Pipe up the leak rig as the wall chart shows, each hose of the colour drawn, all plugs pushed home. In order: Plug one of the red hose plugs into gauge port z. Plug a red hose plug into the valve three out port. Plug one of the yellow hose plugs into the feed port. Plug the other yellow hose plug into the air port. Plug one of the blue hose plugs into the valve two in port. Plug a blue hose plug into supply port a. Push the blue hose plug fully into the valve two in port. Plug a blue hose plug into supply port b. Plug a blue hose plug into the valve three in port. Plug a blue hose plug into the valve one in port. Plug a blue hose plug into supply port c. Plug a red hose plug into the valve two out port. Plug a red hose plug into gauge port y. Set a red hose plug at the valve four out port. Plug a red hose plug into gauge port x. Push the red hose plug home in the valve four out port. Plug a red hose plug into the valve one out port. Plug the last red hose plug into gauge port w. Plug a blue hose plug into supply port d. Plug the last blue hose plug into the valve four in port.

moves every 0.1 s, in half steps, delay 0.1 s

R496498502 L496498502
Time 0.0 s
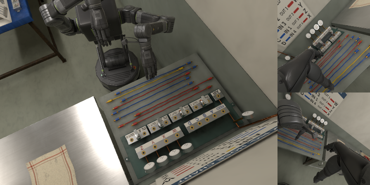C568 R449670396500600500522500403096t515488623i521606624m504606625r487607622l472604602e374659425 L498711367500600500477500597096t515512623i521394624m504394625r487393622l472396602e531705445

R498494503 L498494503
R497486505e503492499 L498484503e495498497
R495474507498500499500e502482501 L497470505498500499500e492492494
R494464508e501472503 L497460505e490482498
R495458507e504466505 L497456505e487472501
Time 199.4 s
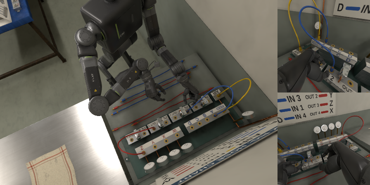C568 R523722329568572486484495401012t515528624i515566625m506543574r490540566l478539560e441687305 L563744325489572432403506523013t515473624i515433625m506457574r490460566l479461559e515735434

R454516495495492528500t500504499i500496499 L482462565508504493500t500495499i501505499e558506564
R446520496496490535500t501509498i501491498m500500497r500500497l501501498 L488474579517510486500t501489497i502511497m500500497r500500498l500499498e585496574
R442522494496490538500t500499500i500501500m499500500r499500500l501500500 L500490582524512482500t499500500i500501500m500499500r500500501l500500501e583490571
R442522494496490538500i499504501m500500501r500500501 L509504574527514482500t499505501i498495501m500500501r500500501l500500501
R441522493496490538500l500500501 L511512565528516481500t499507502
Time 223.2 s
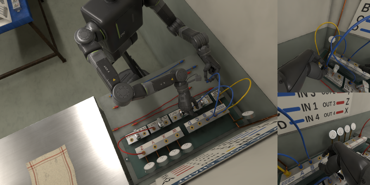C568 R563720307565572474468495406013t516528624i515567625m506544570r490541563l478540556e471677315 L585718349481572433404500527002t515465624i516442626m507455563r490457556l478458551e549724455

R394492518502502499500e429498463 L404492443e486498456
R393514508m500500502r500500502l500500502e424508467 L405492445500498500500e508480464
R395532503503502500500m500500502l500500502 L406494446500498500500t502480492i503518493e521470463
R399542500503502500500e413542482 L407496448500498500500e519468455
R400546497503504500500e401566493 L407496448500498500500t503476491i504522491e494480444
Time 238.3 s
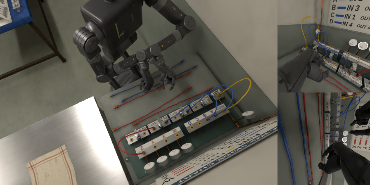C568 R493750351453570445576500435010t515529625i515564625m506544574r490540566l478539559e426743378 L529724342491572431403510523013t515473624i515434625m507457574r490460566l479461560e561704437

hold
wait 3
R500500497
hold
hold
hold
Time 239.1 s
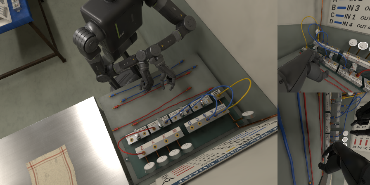C568 R493750350453570445576500435010t515529625i515564625m506544574r490540566l478539559e425743379 L529724342491572431403510523013t515473624i515434625m507457574r490460566l479461560e561705437

B500500496
B501500485
B502499469
B503498454
B503498441
B504499433
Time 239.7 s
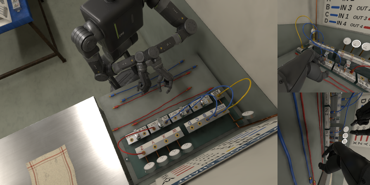C568 R487750347449569449571500429010t515529625i515564625m506544574r490540566l478539559e422743381 L522724336485572432405510530013t515473624i515434625m507457574r490460566l479461560e562705428

B504498428
R500498500 B504498429
B504498434
B504499442
B503499454
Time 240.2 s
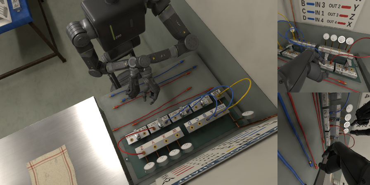C568 R467750341438570464551500414010t515529625i515564625m506544574r490540566l478539559e413743390 L499724321469572438416510553013t515473624i515434625m507457574r490460566l479461560e560705401

B502499470
B501499486
hold
hold
hold
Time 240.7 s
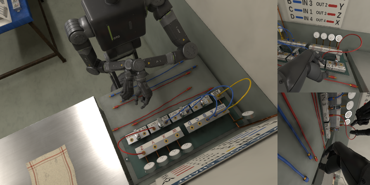C568 R459750339435570470542500409010t515529625i515564625m506544574r490540566l478539559e410743394 L488724317463572441421510561013t515473624i515434625m507457574r490460566l479461560e558705390

hold
hold
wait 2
L499498502501502498500e498508505
L498498504501504498500e495518511
L498496504502506496500e494528517
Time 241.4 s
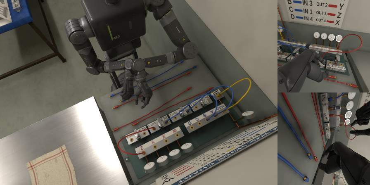C568 R459750340435570470542500409010t515529625i515564625m506544574r490540566l478539559e410743394 L489724317463572441422510561013t515473624i515434625m507457574r490460566l479461560e558705391

L500496504501508494500e491536524
L504496506501510494500e488542532
L513498506502510492500e485550542
L523500508501508487500e480556548
L533504509501506483500e476558557
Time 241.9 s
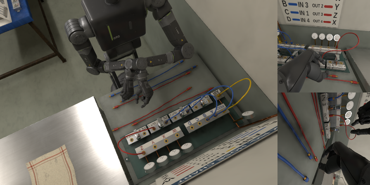C568 R459750340435570470542500409010t515529625i515564625m506544574r490540566l478539559e410743394 L490723318463575446428514568013t515473624i515434625m507457574r490460566l479461560e554718400

L548510511502506481500e474560567
L561518515504504477500e472560575
L578528522506502472500e469558583
L591534531511500467500e465552590
L608544543515498463500e462546597
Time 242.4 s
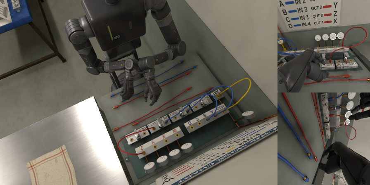C568 R459750340435570470542500409010t515529625i515564625m506544574r490540566l478539559e410743394 L504727322475583450434523571013t515473624i515434625m507457574r490460566l479461560e548730415

L617554556519496458500e460540601
L621560571524496456500e460532603
L624562585530496454500e460522603
L624560599535496452500e460514603
L624558609540496452500e461506599
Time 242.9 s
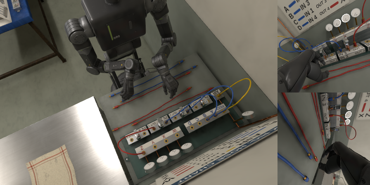C568 R459750340435570470542500409010t515529625i515564625m506544574r490540566l478539559e410743394 L535742339508594467443531576013t515473624i515434625m507457574r490460566l479461560e538739442

L615550619543498454500e463498595
L605542621547500455500e464492587
L593532619547500460500e468488580
L584522615545500464500e471486573
L570512607541502468500e475484563
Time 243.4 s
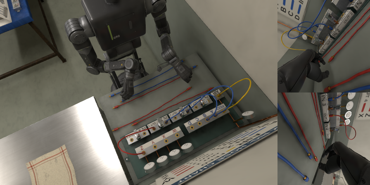C568 R459750340435570470542500409010t515529625i515564625m506544574r490540566l478539559e410743394 L566754372545589504453520586013t515473624i515434625m507457574r490460566l479461560e529738466

L555506591537502473500e478484552
L545502574532500479500e483486538
L532498554525500485500e488488527
L519498535518500490500e492492518
L510498518510500493500e496496509
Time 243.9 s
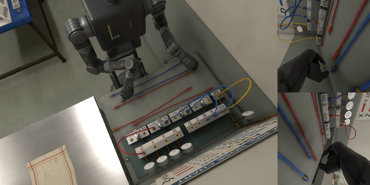C568 R459750340435570470542500409010t515529625i515564625m506544574r490540566l478539559e410743394 L581755397564571529456502590013t515473624i515434625m507457574r490460566l479461560e524734480

Le498500504
hold
hold
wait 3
L498500495
L497500492
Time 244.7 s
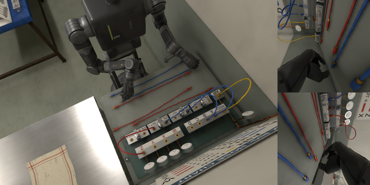C568 R459750340435570470542500409010t515529625i515564625m506544574r490540566l478539559e410743394 L582755399565569531456500590013t515473624i515434625m507457574r490460566l479461560e524734480

hold
hold
hold
R501518498 Li500502500
R504536500500498500500 L499502497t500494499i501507498m500500499r500500499l500500499
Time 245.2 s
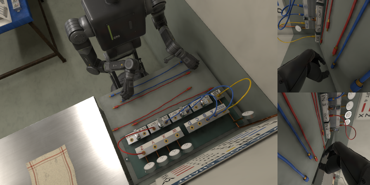C568 R459750340435570470542500409010t515529625i515564625m506544574r490540566l478539559e410743394 L582755398565569531456500590013t515473624i515434625m507457574r490460566l479461560e524734479

R504544500 L498514495t500499500i500501500m500500501r500500501l500499500
R504542500500498500500 L494528493t500495499i500505499m499500500r500500499
R503536497 L496532494t499501501i499497501m500500501r500500501l500500501
R501532498 L499530497t500501501
R499524497 L499522497
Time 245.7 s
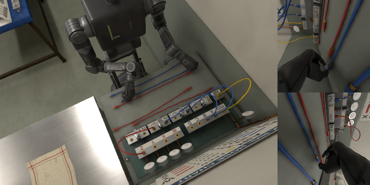C568 R461760340435569469543500410010t515529625i515564625m506544574r490540566l478539559e408743396 L581760398565569531456500590007t515469624i515438625m506457574r490460566l479461560e522734479

R499516497 L499516497t500501500i500499500
R499508497
hold
hold
R501500498t500503500i500498500 Lt501497500i500502500
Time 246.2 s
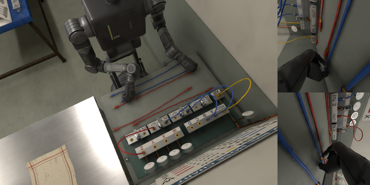C568 R460764340435569469543500410010t515529625i515564625m506544574r490540566l478539559e407743396 L581764398565569531456500590010t514471624i515436625m507457574r490460566l479461560e521734479

R503500499t500506500i500496500 Lt500495500i500504500
Ri500496500 Li500505500
Rt500505500i500495500 Lt501495500i501505500
Rt501505500i501495500 Lt501496500i501505500
Rt501504499i501496499 Lt500499500i500502500
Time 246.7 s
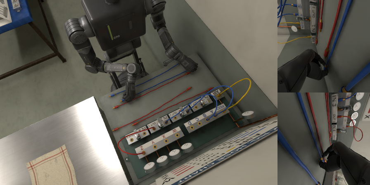C568 R461764340435569469543500410003t515534625i515561626m506544574r490540566l478539559e407743396 L581764397565569531456500590003t515466625i516439626m507457574r490460566l479461560e521735479

Rt501514495i502487495m500500498r500500498l501501499 Lt501491497i502510497m500500498r500500498l500500498
Rt503522490i504478490m500500497r500500497l501501497 Lt502481493i503519492m500500497r500500497
Rt502518493i503483493m500500497 Lt502482493m500500497l501500497
Rt501510497i501490497m500500497r500500497l501500497 Lt502486495i503515494m500500497r500500497l501499497
R501498498t502514495i502486495m500500497r500500497 L499498497499500502500t501490496i502510496m500500497r500500497
